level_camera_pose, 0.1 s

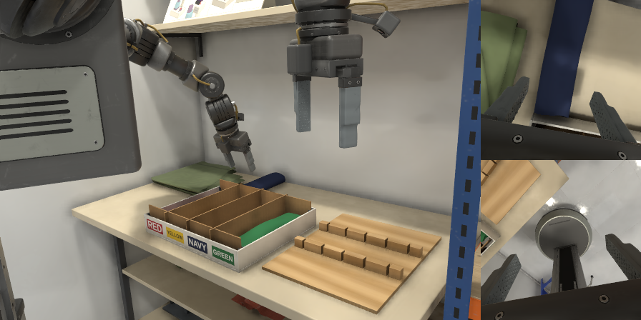R 107 108 542, 0 100 0, 31 0 -95, 110. L -17 352 1260, 25 93 27, 74 0 -67, 79. Base. Camera 1259, -1 26 97, 100 6 0
R527527386500600500531500405110 L496588565525593527574500433079 B500500500

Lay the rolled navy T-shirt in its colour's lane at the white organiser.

L498588567
